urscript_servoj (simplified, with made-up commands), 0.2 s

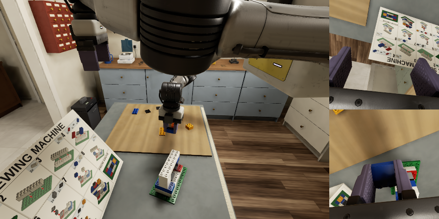R joints 44 22 -72 110 49 -101 6, 393 -38 133, 0 0 -100, -94 34 0, 31. L joints 93 14 -78 70 88 -103 56, 614 49 442, 0 0 -100, 0 100 0, 94. Torso joints 479. Base. Camera 437 516 549, -3 -86 -50, -100 3 0
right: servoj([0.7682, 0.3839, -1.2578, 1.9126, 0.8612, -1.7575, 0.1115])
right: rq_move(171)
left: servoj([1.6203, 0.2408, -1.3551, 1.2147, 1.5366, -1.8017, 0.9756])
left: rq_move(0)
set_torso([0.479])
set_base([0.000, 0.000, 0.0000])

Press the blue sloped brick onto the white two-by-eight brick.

right: servoj([0.7792, 0.2395, -1.2666, 1.8309, 0.8361, -1.8001, 0.2058])
right: rq_move(251)
left: servoj([1.6200, 0.2413, -1.3548, 1.2156, 1.5366, -1.8012, 0.9761])
set_base([0.000, 0.000, -0.0001])
